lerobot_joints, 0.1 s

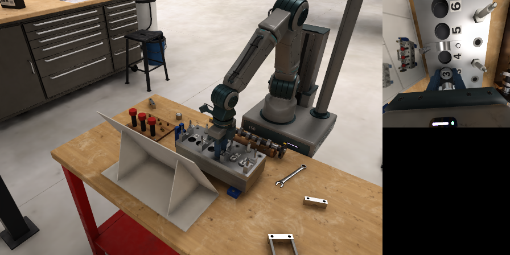R joints -14 22 -20 113 10 46 -103, 509 -21 113, 0 0 -100, -100 -3 0, 30. Torso joints 503. Base. Camera 1190 402 783, -63 -52 -58, -64 77 0
{"j1.pos": -14.1, "j2.pos": 22.3, "j3.pos": -20.2, "j4.pos": 113.1, "j5.pos": 10.3, "j6.pos": 46.5, "j7.pos": -103.3, "grip.pos": 27, "t1.pos": 502.5, "forward.pos": 0.0, "left.pos": 0.0, "turn_left.pos": 0.0}

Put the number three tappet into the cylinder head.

{"j1.pos": -14.1, "j2.pos": 22.3, "j3.pos": -20.2, "j4.pos": 113.1, "j5.pos": 10.3, "j6.pos": 46.4, "j7.pos": -103.3, "grip.pos": 39, "t1.pos": 502.6, "forward.pos": 0.0, "left.pos": 0.0, "turn_left.pos": 0.0}
